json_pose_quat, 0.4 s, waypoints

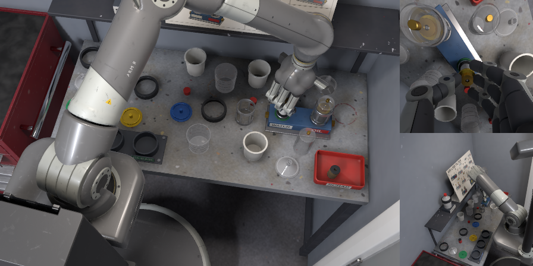R 497 -409 126, -5 3 -100, -86 51 6, 20, tips 0 -21 175, 30 14 176, 0 22 178, -30 14 176. Base. Camera -183 -330 1199, 43 12 -90, 24 -97 -1
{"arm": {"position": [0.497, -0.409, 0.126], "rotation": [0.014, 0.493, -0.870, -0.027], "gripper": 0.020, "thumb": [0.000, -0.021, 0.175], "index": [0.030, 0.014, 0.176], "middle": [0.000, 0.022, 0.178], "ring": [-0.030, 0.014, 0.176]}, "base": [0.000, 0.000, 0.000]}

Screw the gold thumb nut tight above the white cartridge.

{"arm": {"position": [0.494, -0.410, 0.125], "rotation": [0.005, 0.070, -0.997, -0.030], "gripper": 0.005, "thumb": [0.000, -0.013, 0.173], "middle": [0.000, 0.012, 0.175]}}
